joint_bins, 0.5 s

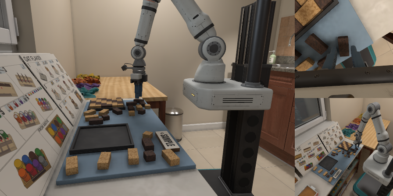R joints 10 30 136 0 14 13, 414 -63 53, 0 0 -100, -39 -92 0, 32. Torso joints 488. Camera 432 945 278, -6 -97 -23, -100 6 1

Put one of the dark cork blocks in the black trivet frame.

128 138 127 128 119 128 74 128
